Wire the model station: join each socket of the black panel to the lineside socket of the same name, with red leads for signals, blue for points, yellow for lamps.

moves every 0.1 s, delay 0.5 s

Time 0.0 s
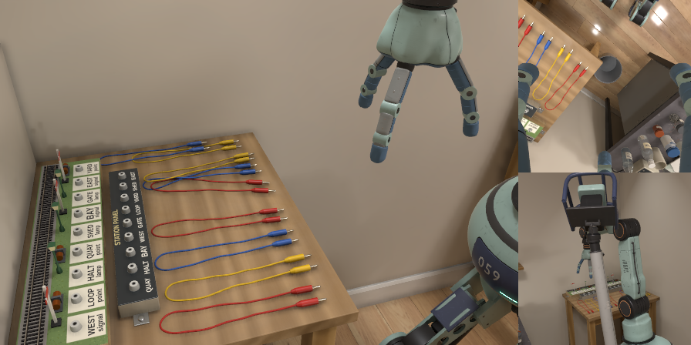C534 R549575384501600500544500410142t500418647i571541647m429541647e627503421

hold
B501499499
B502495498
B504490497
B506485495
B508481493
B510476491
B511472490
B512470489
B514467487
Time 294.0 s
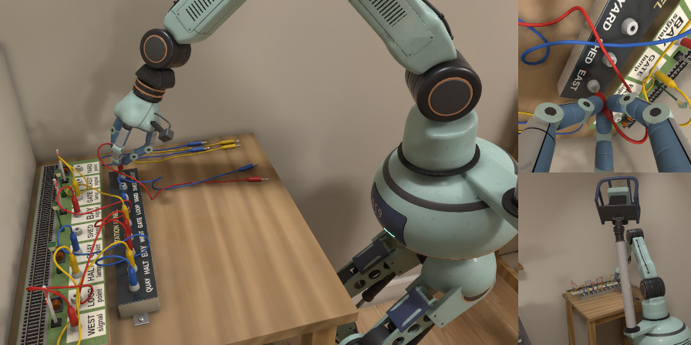C534 R431637462456589487415454474006t500489645i510505646m490505646e527528466

R500507500
Rt500503499
hold
Ri483495490
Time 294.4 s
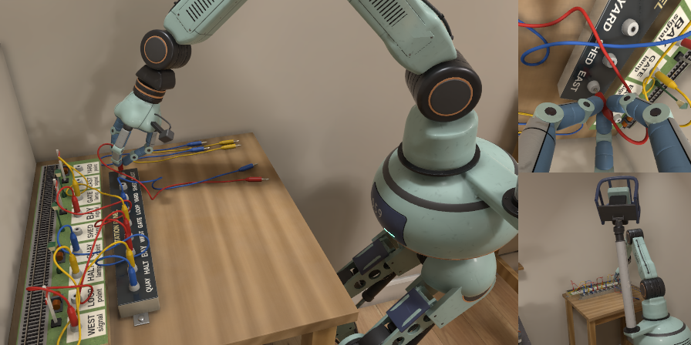C534 R431637462456589487415454474006t500490645i510505646m490505646e526528466

R500503500m517496491
Rt500502499i487496493m513496493
R500502500t500501500i495499498m505499498
R500500499501500498500t500499500i501500500m499500500
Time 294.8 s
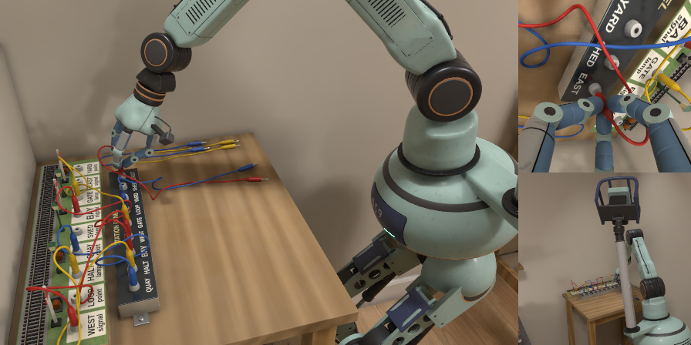C534 R431638462456589487415454474006t500490645i510506646m490505646e526528466

R498498498502500492500t500496500i503501500m497501500
R497495498503500486500i502501500
R496493500504500482500
R497493500505500482500t500501500m500501500
R497493500505501482500t500499501i501501500m499501500
R497494499504501483500m499502500
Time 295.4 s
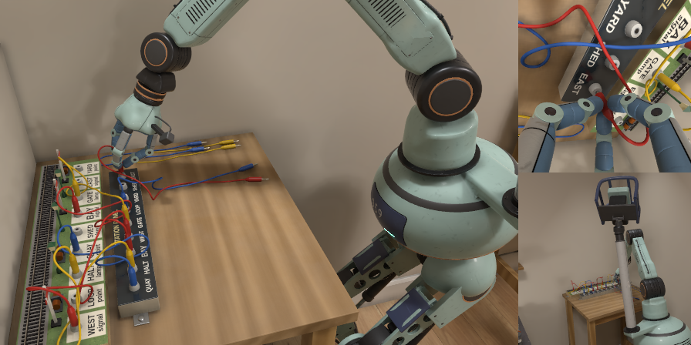C534 R431638462456589487415454474007t500489645i511506646m489506646e526528466

R499496499503500490500t500498501i501501500
hold
Rt500499500
R500500500t500499500
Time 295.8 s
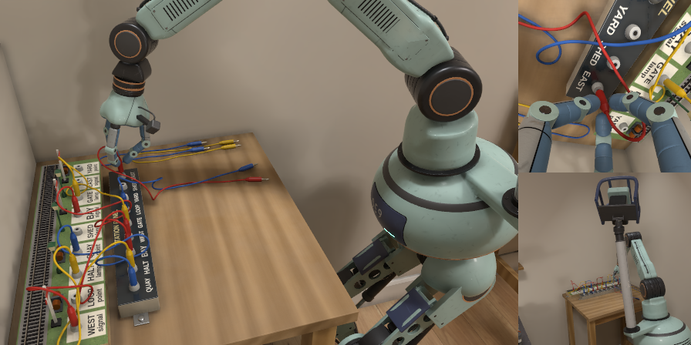C534 R430636462480598494407479471013t500486645i513507646m487506646e520535465

Rt500504500i496498500m504498500
hold
Ri496498500
Ri498499500
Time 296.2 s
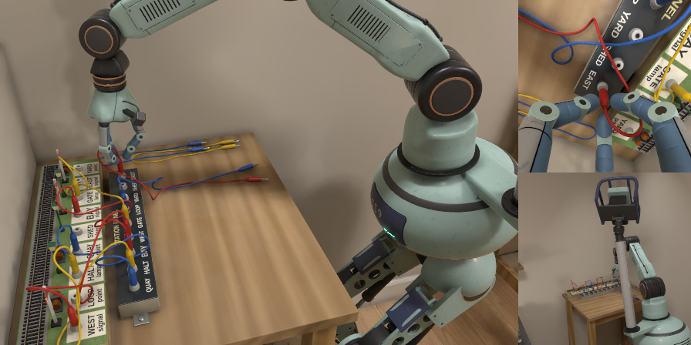C534 R430634462495600498404495471015t500485646i514508646m486508646e514542464

Rt500510495i487492492m513492492
Rt500502500i498499500m503499500
Rt500510495i486492491m514492492
Rt500505498i492496496m508496496
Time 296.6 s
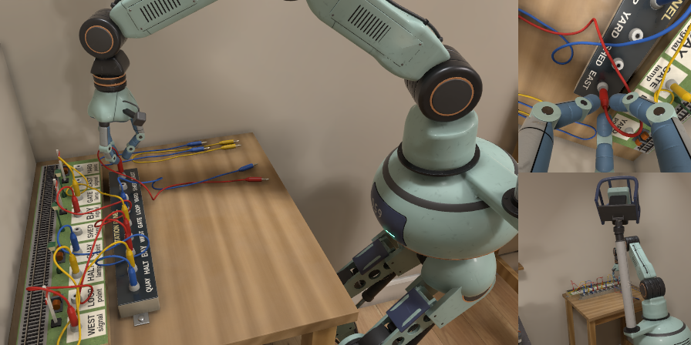C534 R430634462495600498404495471011t500487646i512507647m488507647e514542464

R500500500t500503498i495497497m505497497
Rt500503499
hold
R500503500
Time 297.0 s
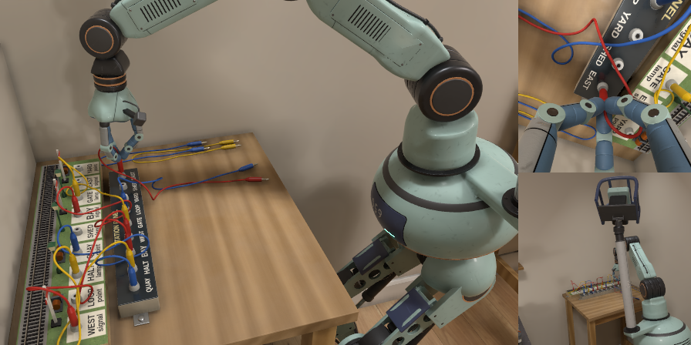C534 R430634462495600498404495471002t500491645i508504645m492504645e514542464

R500507500
R500509500i494497497
R500511500500500499500
R500514500
R500516500
R500515500
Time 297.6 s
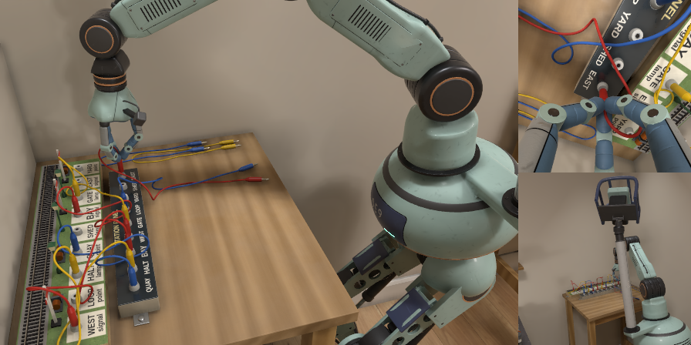C534 R430634462495600498404495471001t500492645i507504645m492504645e514542464

R501517500
Rt500505498i493496497m508496497
R500514500t500506497i491495496m510495496
Rt500508497i489495495m511494495
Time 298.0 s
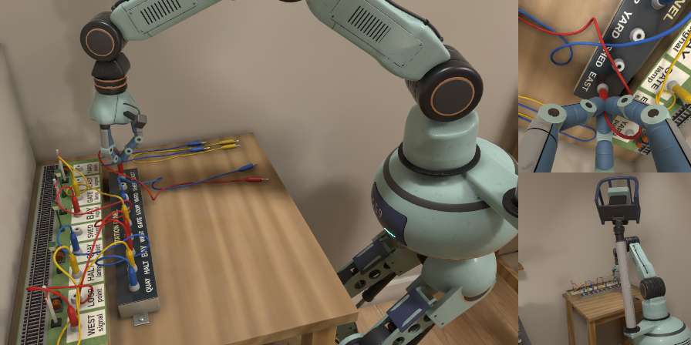C534 R430636462495600498404495471001t500492645i507504645m492504645e514543464

Rt500508496i488494494m512493494
R500512500
R500507500t500505498i492496496m509495496
R500501500t500498500i499500499m502499499
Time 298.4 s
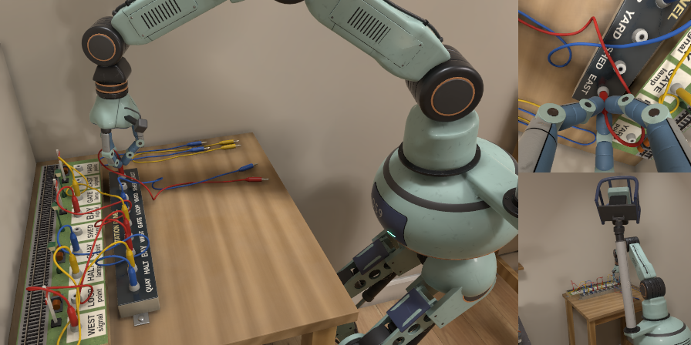C534 R430638462494600498404494471003t500491646i508504645m491505645e513543464

R500494500t500494501i505503501m497502501
R500488500t500494501i505504501m496503501
R500489500t500495501i505504501m496503501
hold
Ri501501500m499500500
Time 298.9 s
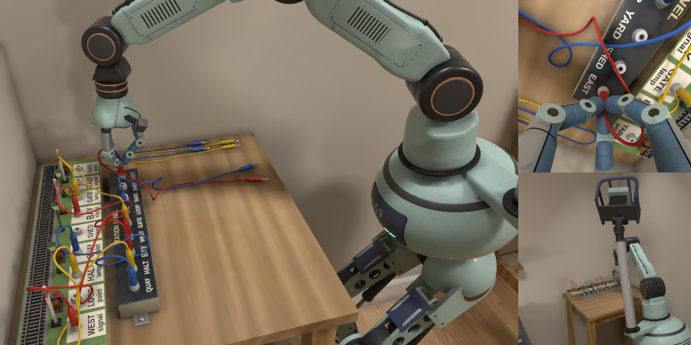C534 R430637462495600498404495471003t500491646i508504645m491505646e514543464

hold
Rt500490500i501501500m499501500
Rt500482500
Rm499501500
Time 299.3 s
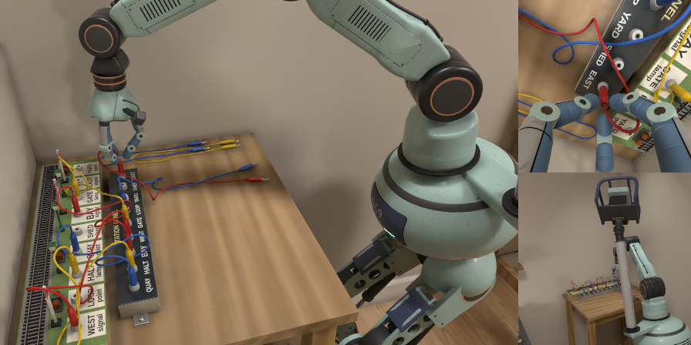C534 R430634462495600498404495471015t500484647i513508646m487508647e514542464

hold
hold
hold
hold
hold
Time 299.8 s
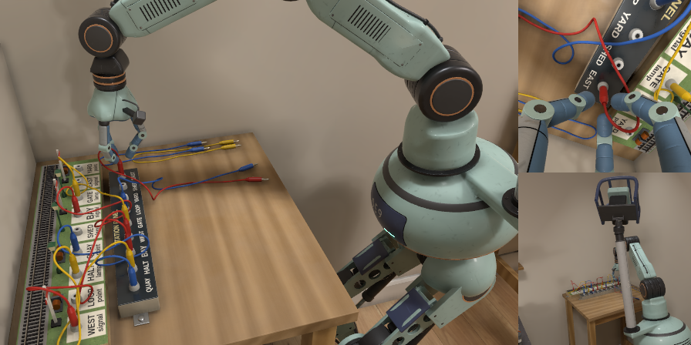C534 R430634462495600498404495471022t500476647i514509646m486508647e514542464

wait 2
R500486500
R503473501
R520476506500498500500
R537487510500495499500
R545497512501494498500
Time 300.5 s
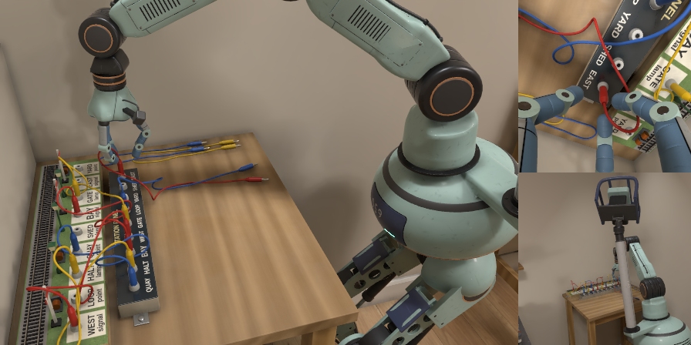C534 R430634462495600498404495471029t500466647i515509646m485509647e514542464

R546505513501493497500
R546510513501493497500
R547512513501493498500
R545513513501493498500
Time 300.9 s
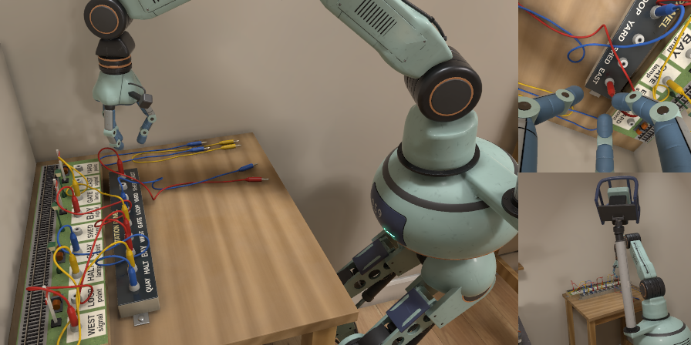C534 R433626463495600498405495470029t500466647i515509646m485509647e519536465

R545515513501493497500
R545516513501493497500
R544515512501493497500
R543514512501493498500
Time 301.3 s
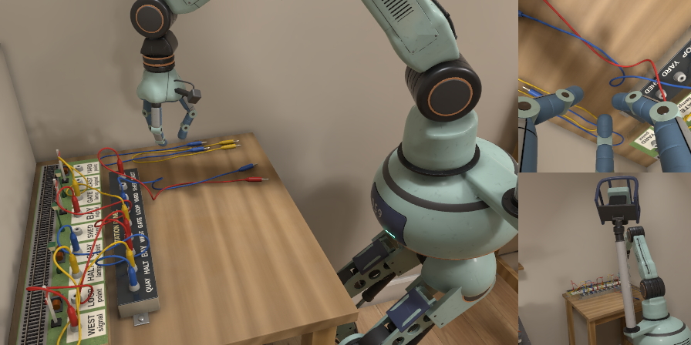C534 R456628469498600499409498459029t500466647i515509646m485509647e531524466

R539513511501494498500
R532511509501495498500
R524508507501496498500
R514505503
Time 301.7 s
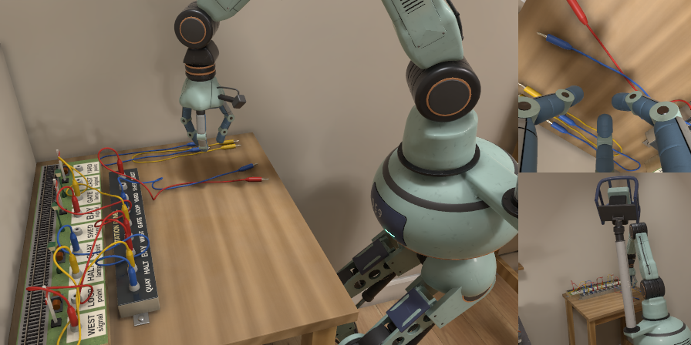C534 R476634475501600500414501449029t500466647i515509646m485509647e541517467

hold
hold
hold
R500509501
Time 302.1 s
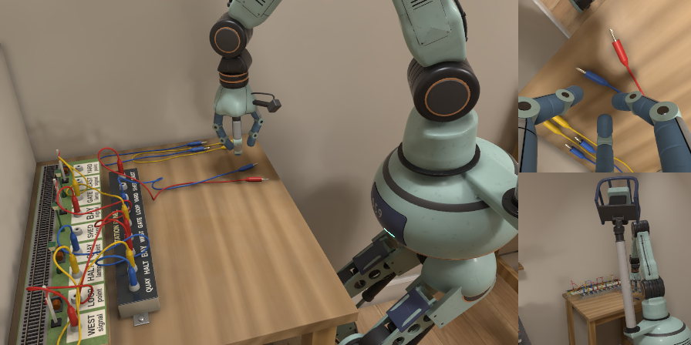C534 R491639480503600501418503443029t500466647i515509646m485509647e547513468

R500518501500501500500
R499520500500502500500
R500517500
R501514500
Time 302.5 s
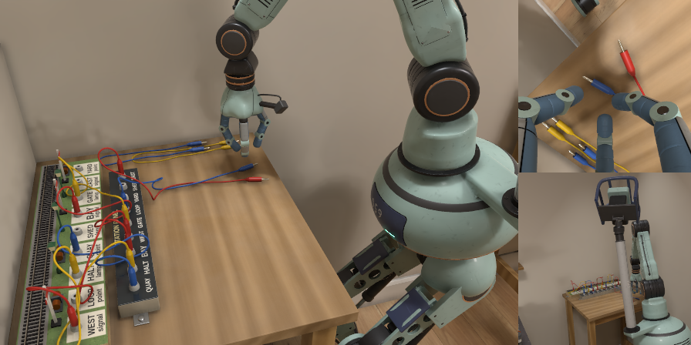C534 R494640480504600502419504441029t500466647i515509646m485509647e548513468

R500511500
R500508500
R499505500
R500504500
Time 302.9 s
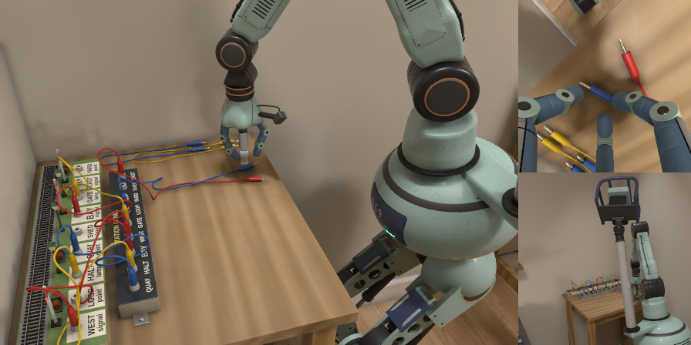C534 R494647481504600502418505443029t500466647i515509646m485509647e544515469

R500503500
hold
Rt500501499m499500500
hold
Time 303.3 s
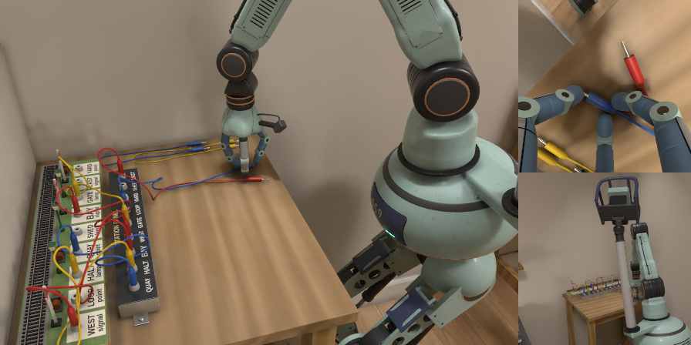C534 R494652481504600502418504443030t500466647i515509646m485509647e540517469

Rm498500500
Rt500501500
R500501500t500500501i499499500m501498500
Rt500501501m501499500
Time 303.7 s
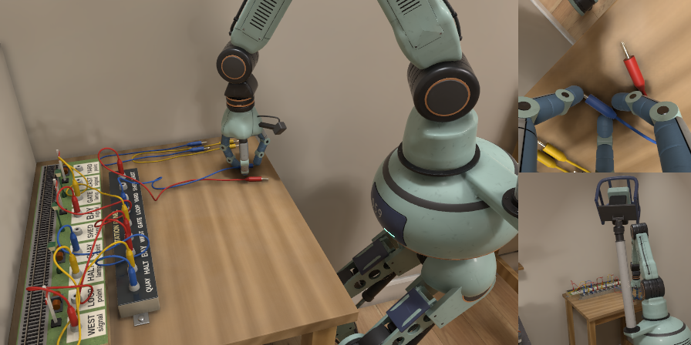C534 R494652481504600502418505443029t500466647i515509646m486509647e539518469

R500501500500501500500t500500501i499498500
Rt500499501m501500500
Rt500498501m502500500
Rt500497500i499499500
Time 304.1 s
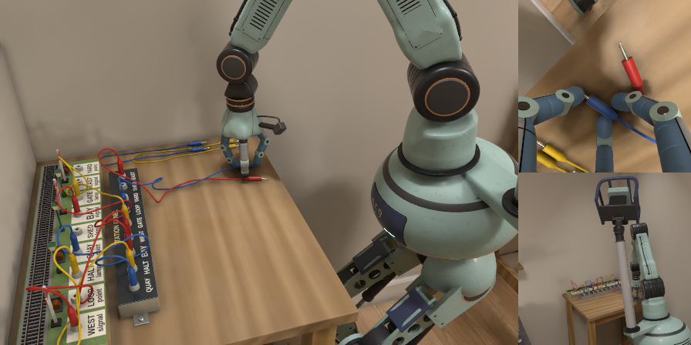C534 R494652481504600502418504443029t500467646i515509646m485508646e539518469

hold
Ri498500500m501499500
Rm501499500
Rt500500499i498501500
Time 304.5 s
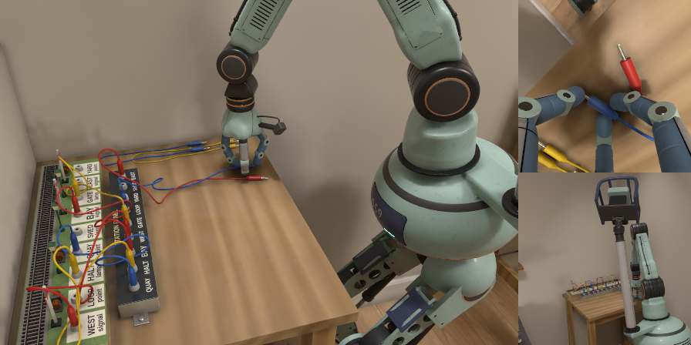C534 R494652481504600502418505443027t500467647i514507646m486508646e539518469

Rt500501500i498501500
Rt500502500
Rt500501501
R500501499502500497500
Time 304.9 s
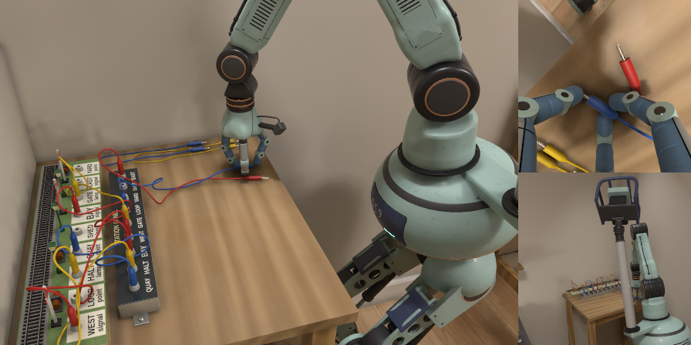C534 R494653481504600502418505443026t500466646i513507646m487507646e539518469

R499500499507500490500i499500500
R498500498510500485500
R497500499511500484500t500499500
R498501499511500484500
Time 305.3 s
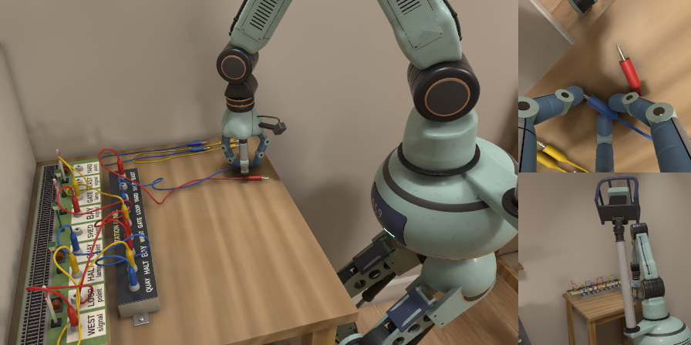C534 R494652481504600502418504443025t500467646i512507646m487507646e539518469

R499501499511500484500m501501500
R499501499512500483500
R498501499512500483500
R498502499511500483500
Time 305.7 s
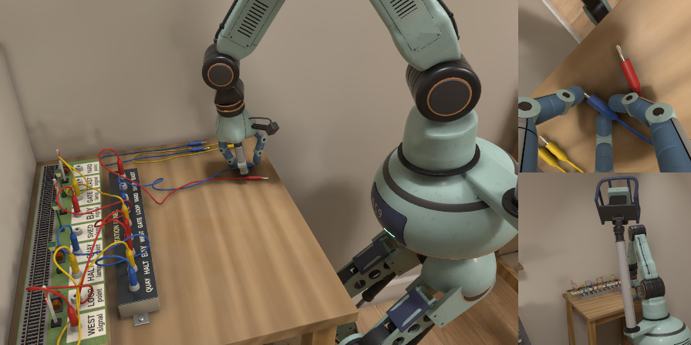C534 R494652480520597513420523445025t500467647i512507646m487507646e535521467

R498502499511500484500
R499501499509500488500
R500501500504500494500m500501500
R501501500501500498500
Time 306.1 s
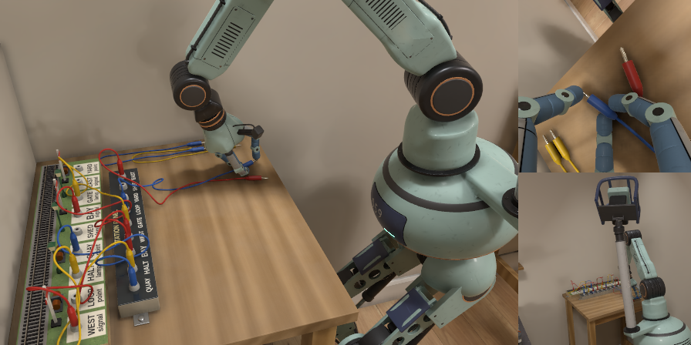C534 R494652480542586529429551451026t500466647i512507647m487507646e525530463

Ri499499500
R500500500
hold
Rt500506500i499500500m500501500
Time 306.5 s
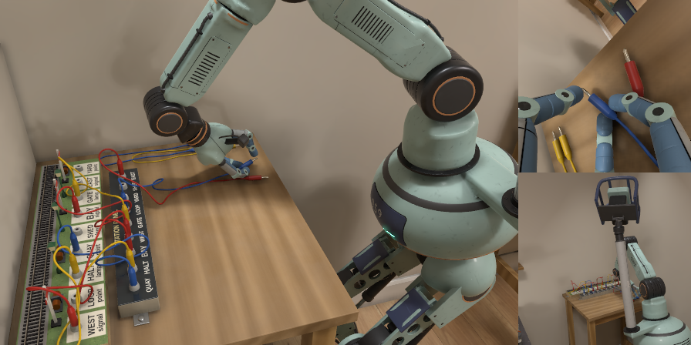C534 R494651480557572539441569459026t500466647i512507647m487507646e515541460

hold
Rt500506500
Rt500506500
Rt500506500
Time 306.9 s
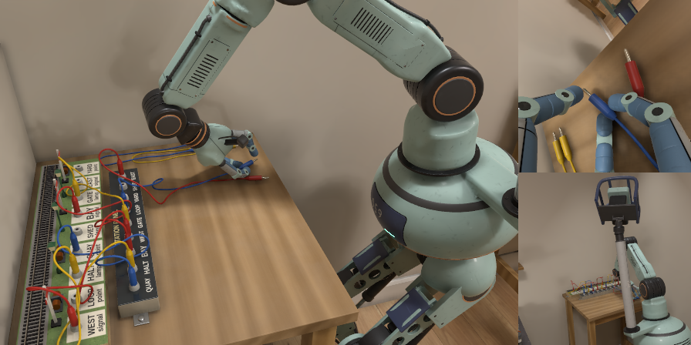C534 R494651480558571540442571460026t500466647i512506647m487507646e514542460

Rt500506500
Rt500506500
Rt500506500
Rt500506500
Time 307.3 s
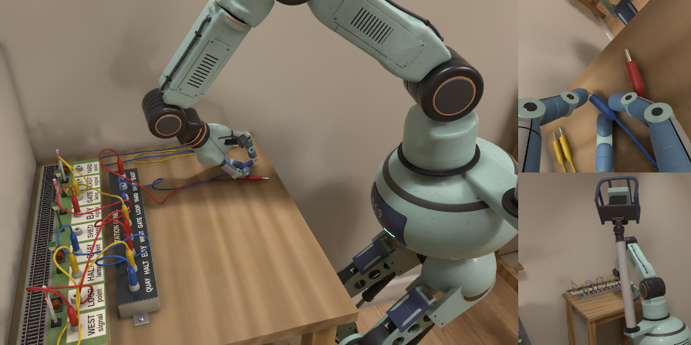C534 R494651480558571540442571460022t500471647i512506647m487507646e514542460

Rt500506500
Rt500506500
Rt500506500
Rt500502499i497498498m502499499
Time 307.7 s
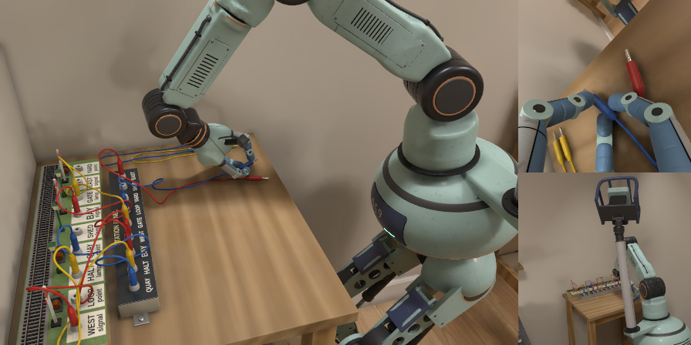C534 R494651480558571540442571460017t500479647i512506647m487507646e514542460

Rt500504497i491495496m507496497
Rt500507495i487493493m512493494
Rt500509495i486493492m513493493
R500500500499500501500t500507496
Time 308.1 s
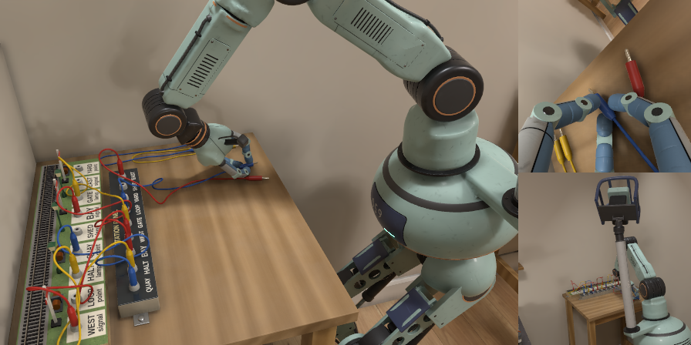C534 R494651480558571540442571460012t500487647i512506647m487507646e514542460

R501499500497500504500
R501498501496500507500
R502497502494500509500t500506497m513494493
R503497502492500511500
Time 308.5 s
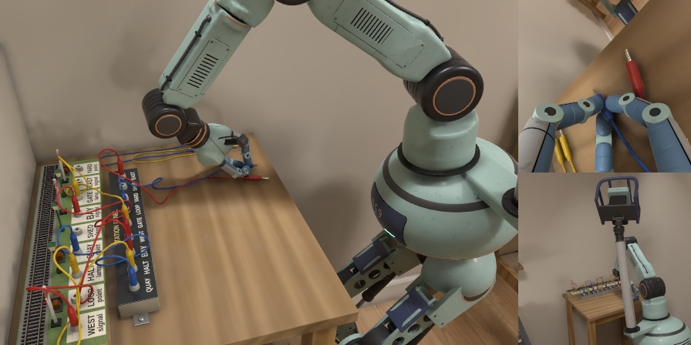C534 R494651480558571540442571460007t500490645i510504646m488506646e514542460

R503496503491500513500
R504494503491500514500
R505492503491500513500
R505490503491500513500
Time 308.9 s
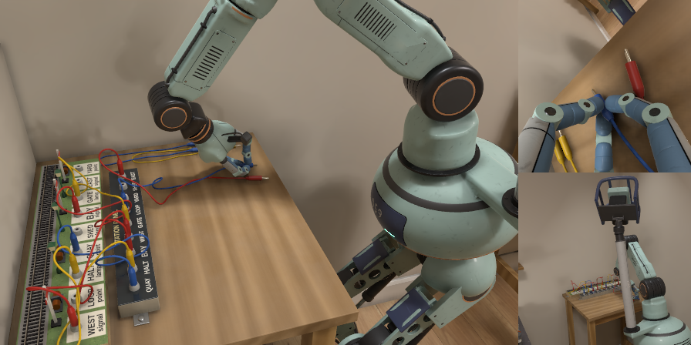C534 R494651480553577536437564456006t500490645i509504646m488506646e517539460

R504488504491500514500
R504487503490500515500
R503486502489500515500
R502487502491500513500
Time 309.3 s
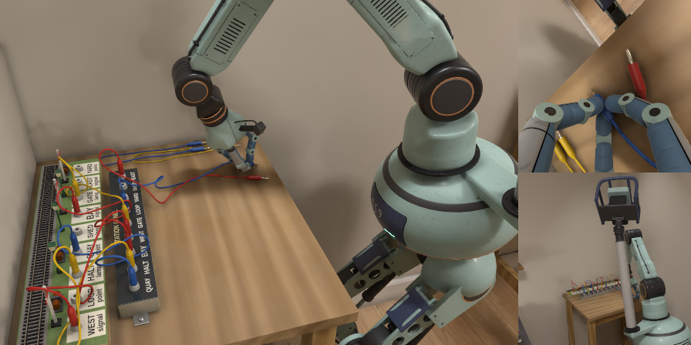C534 R495649481537589525427545449006t500490645i510504646m488506646e526528464

R501493501495500507500
Ri486496492m514495492
hold
hold
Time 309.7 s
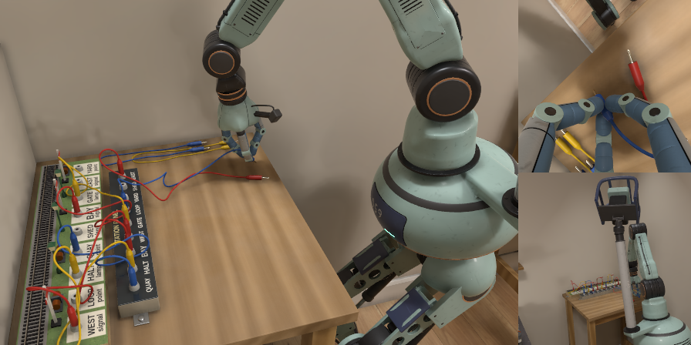C534 R497645482517598511419520444006t500490645i510504646m488506646e539518467

R495495486499503502500
R490489471498506504500
R487485460497508505500
R484484455496509506500
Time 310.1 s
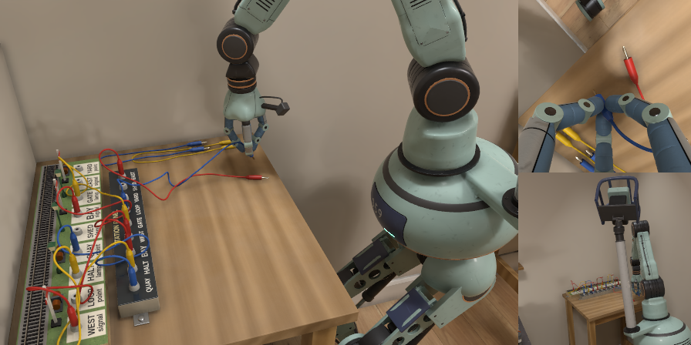C534 R497642482507600504418508443006t500490645i509504646m488506646e547513468

R483483454496510506500t500505498
R483483453496510506500
R483483452496510507500
R484483454496509507500
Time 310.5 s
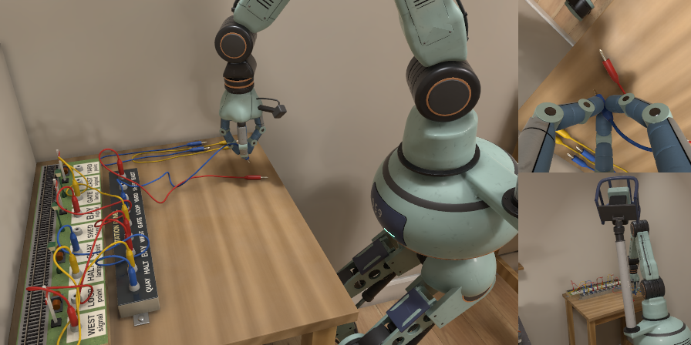C534 R494640476505600503415505447006t500490645i509504646m488506645e549513467

R484483454496509507500
R484483453497510507500
R483484453497509507500
R483483452497509507500
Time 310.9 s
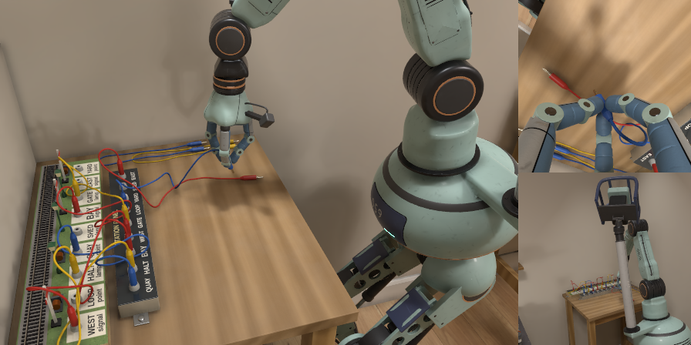C534 R486632453495600497408494462006t500490645i509504646m488506645e553511462

R483484454498510507500
R481485454498510507500
R476487455498510507500
R472490457498509507500
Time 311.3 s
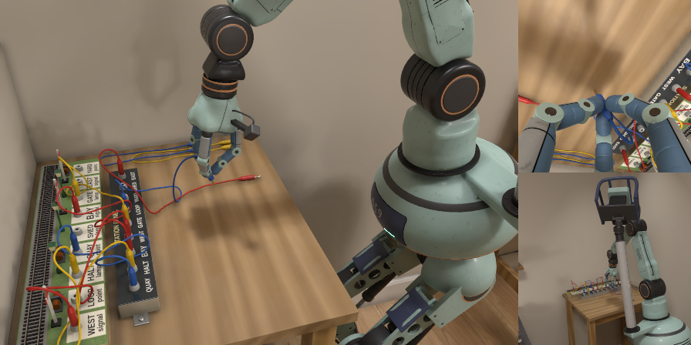C534 R480625435485599495405484474006t500490645i509504646m488506645e555510459

R468494461499509507500
R464496463499510508500
R461498465500510508500
R459500467500509508500
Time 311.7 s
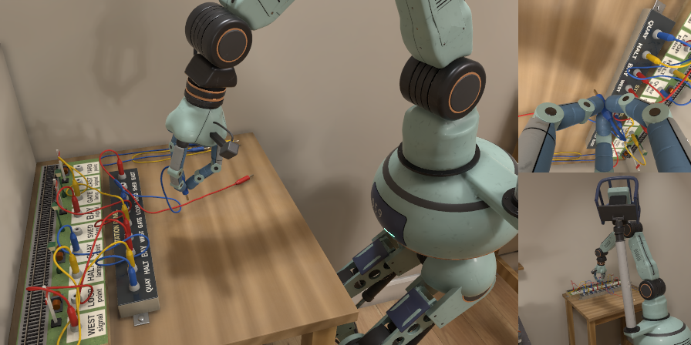C534 R470617412473596496404472491006t500490645i509504646m488506645e553512453

R459503469500507506500
R459505470500505504500
R461515473500502503500
R468526478
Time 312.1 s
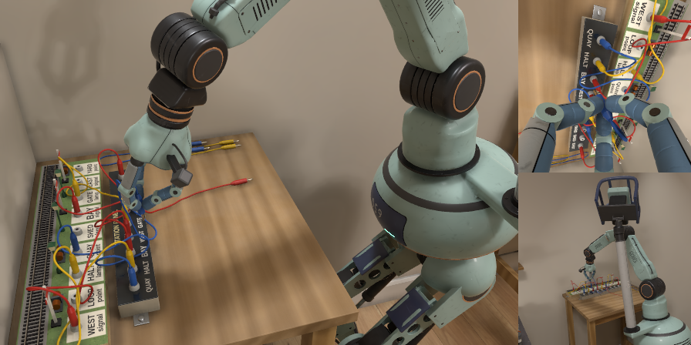C534 R456614394462593500407462505006t500490645i509504646m488506645e544519443

R482531488t500508496i487494492m513494493
R493532496
R499527500
R500520501
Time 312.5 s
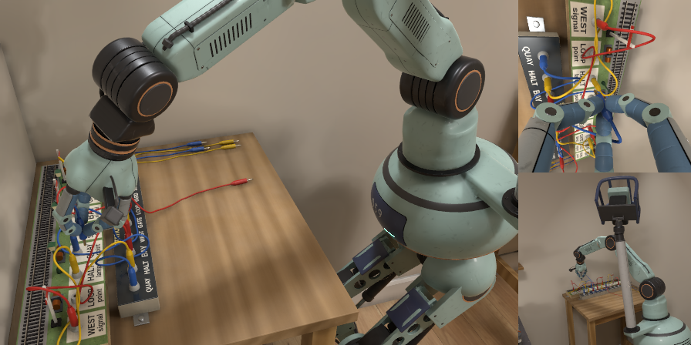C534 R440615382457590504411457513006t500490645i509504646m488506645e532534431

R500511501
hold
hold
hold
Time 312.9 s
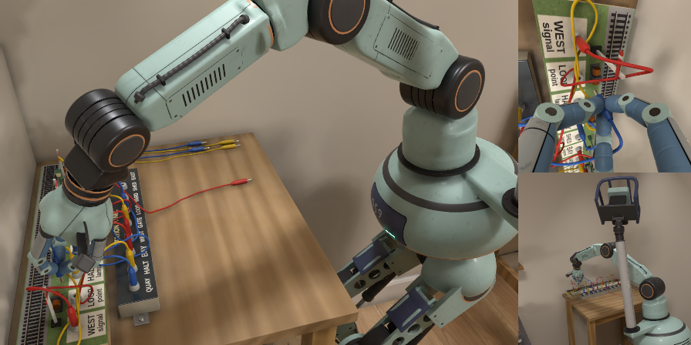C534 R431629375456589505412455514006t500490645i509504646m488505645e524548424

R504501500499500499500
R507503501499500498500
R507503502499500498500
R505504502499500498500
R502505501
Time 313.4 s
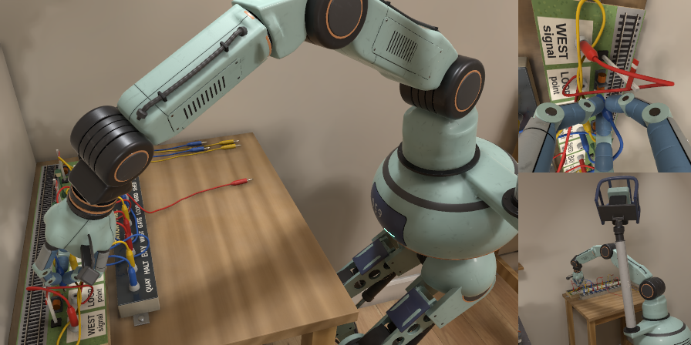C534 R431633376455589504412455513006t500490645i509504646m488506645e524549424

R500504500500500499500
R500503500
R500502501
R499502502
